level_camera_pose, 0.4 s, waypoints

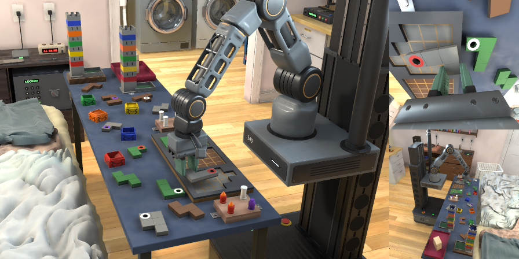R -1 652 1159, 0 100 1, -86 0 -51, 26. Base. Camera 707, 1 42 91, 100 -3 0
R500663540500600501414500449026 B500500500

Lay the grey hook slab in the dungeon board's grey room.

R506665535500600500406501465016
